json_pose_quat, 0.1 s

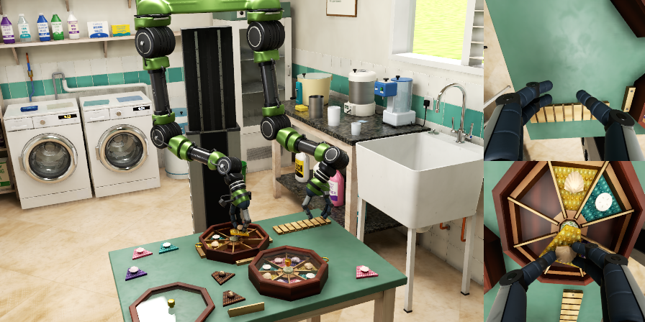R 408 36 902, 0 -1 -100, -93 -37 0, 22, tips 0 -20 145, 12 20 146, -12 18 146. L 430 331 923, 0 -1 -100, 3 -100 1, 36, tips 0 27 146, 12 -26 147, -12 -26 146. Base. Camera 2063 -218 1747, -93 15 -33, 17 98 -4
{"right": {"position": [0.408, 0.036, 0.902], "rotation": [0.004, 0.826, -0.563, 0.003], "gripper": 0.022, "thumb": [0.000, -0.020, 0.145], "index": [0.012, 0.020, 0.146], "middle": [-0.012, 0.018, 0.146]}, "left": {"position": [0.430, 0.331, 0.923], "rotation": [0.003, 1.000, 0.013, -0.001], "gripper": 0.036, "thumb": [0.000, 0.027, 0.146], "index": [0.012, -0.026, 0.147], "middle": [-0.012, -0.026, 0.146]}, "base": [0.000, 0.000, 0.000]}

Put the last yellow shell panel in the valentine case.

{"right": {"position": [0.394, 0.078, 0.894], "rotation": [0.002, 0.874, -0.486, -0.001], "gripper": 0.007, "thumb": [0.000, -0.015, 0.144], "index": [0.012, 0.014, 0.145], "middle": [-0.012, 0.013, 0.145]}, "left": {"thumb": [0.000, 0.026, 0.146]}}
